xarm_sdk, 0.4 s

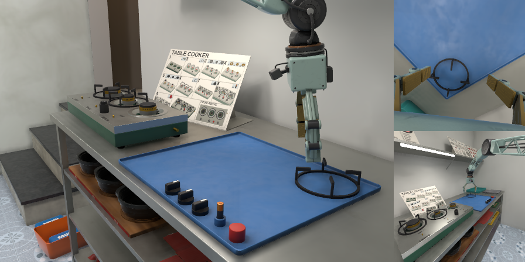R 944 -618 89, 9 -8 -99, 68 73 0, 172. Base. Camera 191 -1209 427, 54 79 -30, 83 -56 0
arm.set_servo_cartesian([943.9, -618.5, 89.2, 179.8, 6.9, 137.1])
arm.set_gripper_position(832)
base.move(0.0, 0.0, 0.0)

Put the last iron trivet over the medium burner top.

arm.set_servo_cartesian([957.3, -672.2, 73.8, 180.0, 8.5, 135.1])
base.move(-0.1, 0.0, 0.0)
